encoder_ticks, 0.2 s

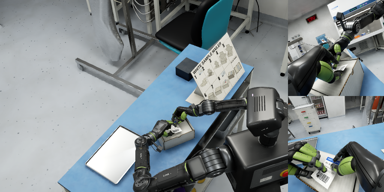R joints 68 2 -91 72 45 -28 89, 511 227 93, -17 69 -70, 97 25 0, 0, tips 16 36 124, 16 58 125, 6 43 74, -10 40 66, -22 39 59. L joints 17 62 -34 88 -24 48 93, 461 247 106, 20 -71 -68, -51 51 -69, 14, tips 14 -25 124, 15 -64 126, 7 -44 74, -10 -41 66, -21 -40 59. Torso joints 454. Base. Camera -613 558 1593, 67 -11 -73, -27 -96 -11
2818,2075,1011,2863,2558,1729,3056,0,16,36,124,16,58,125,6,43,74,-10,40,66,-22,39,59,2241,2751,1662,3047,1771,2591,3101,14,14,-25,124,15,-64,126,7,-44,74,-10,-41,66,-21,-40,59,454,0,0,2048

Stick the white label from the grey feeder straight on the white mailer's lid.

2816,2074,1007,2856,2561,1729,3053,0,15,41,123,16,56,125,6,43,73,-10,40,65,-22,39,58,2248,2748,1658,3048,1767,2587,3107,10,15,-29,125,15,-64,126,7,-44,74,-10,-40,66,-21,-40,59,454,0,0,2048
